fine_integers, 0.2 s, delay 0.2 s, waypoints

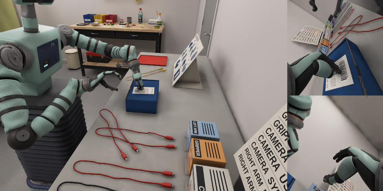R 489 -149 178, 94 -5 -34, 34 -2 94, 53, tips 13 7 104, 18 71 105, 3 72 105. L 574 -11 83, 23 1 -97, -39 92 -8, 0, tips 10 -43 102, 17 -33 101, 3 -44 105. Base. Camera 664 -850 532, -7 86 -50, 100 9 1
48913,-14911,17831,14887,14191,9942,5258,1281,662,10446,1824,7149,10508,336,7209,10515,57381,-1052,8303,-5960,28534,-517,0,968,-4252,10184,1710,-3301,10107,254,-4399,10454,0,0,0

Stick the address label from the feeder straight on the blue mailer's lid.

49041,-14925,17716,14894,14208,9917,5237,1318,699,10436,1820,7171,10508,340,7230,10518,57440,-1031,8632,-5961,28636,-442,0,1361,-5439,9628,1671,-2912,9937,333,-3743,10190,4,31,0
